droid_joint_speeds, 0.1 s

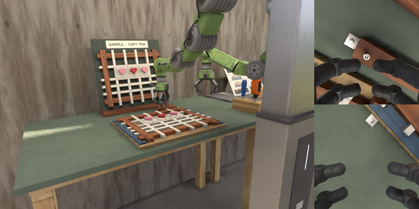R joints -15 -14 48 82 116 153 86, 443 -99 965, 0 1 -100, 71 71 1, 52, tips 19 -34 133, 18 34 133, -18 34 133, -18 -34 134. L joints -10 36 15 38 146 107 -85, 629 104 892, 0 0 -100, 50 -87 0, 14, tips 19 15 131, 18 -15 130, -18 -15 130, -18 15 130. Torso joints 819. Base. Camera -486 763 1210, 85 -47 -24, -49 -87 -3

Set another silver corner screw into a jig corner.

[0.00, 0.01, 0.00, 0.00, 0.00, 0.00, 0.00, 0.59, 0.000, 0.000, 0.000, 0.000, 0.000, 0.000, 0.000, 0.000, 0.000, 0.000, 0.000, 0.000, 0.00, 0.18, -0.23, -0.16, 0.14, -0.28, 0.14, 0.89, 0.000, 0.000, 0.000, 0.000, 0.000, 0.000, 0.000, 0.000, 0.000, 0.000, 0.000, 0.000, 0.000, 0.000, 0.000, 0.00]
